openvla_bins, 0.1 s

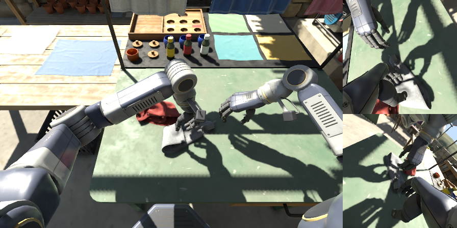R 231 22 626, 0 57 82, -99 -13 9, 50, tips 15 14 125, 21 79 125, 4 79 125, -12 80 122, -28 82 109. L 43 48 610, -38 66 64, -83 5 -55, 31, tips 15 -24 124, 21 -70 125, 4 -70 125, -13 -70 122, -28 -72 109. Base. Head 0 55. Camera 1401, 0 -57 -82

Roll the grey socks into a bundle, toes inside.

126 127 128 128 125 124 133 128 128 128 128 128 128 128 128 128 128 128 128 128 128 128 121 125 126 131 138 125 81 128 128 128 128 128 128 128 128 128 128 128 128 128 128 128 128 128 128 128 128
